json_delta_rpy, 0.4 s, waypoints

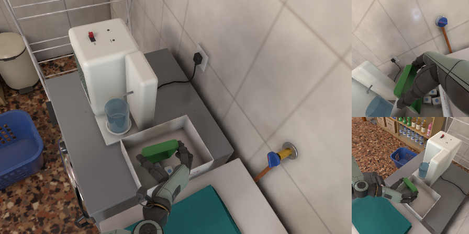R 641 -428 178, 71 61 -36, 65 -76 -1, 107, tips 20 -10 149, 27 117 150, 5 117 150, -16 112 145. Camera 301 -485 917, 54 6 -84, 31 -94 13

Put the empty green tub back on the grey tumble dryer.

{"arm": {"position": {"x": 17.1, "y": 9.7, "z": 17.8}, "rotation": {"roll": -10.3, "pitch": 12.9, "yaw": 2.6}, "grip": 0.80, "thumb": {"thumb_x": -0.4, "thumb_y": 26.0, "thumb_z": 4.0}, "index": {"index_x": 0.6, "index_y": -14.2, "index_z": 2.0}, "middle": {"middle_x": -0.2, "middle_y": -13.6, "middle_z": 0.4}, "ring": {"ring_x": 0.0, "ring_y": -0.2, "ring_z": 0.0}}}
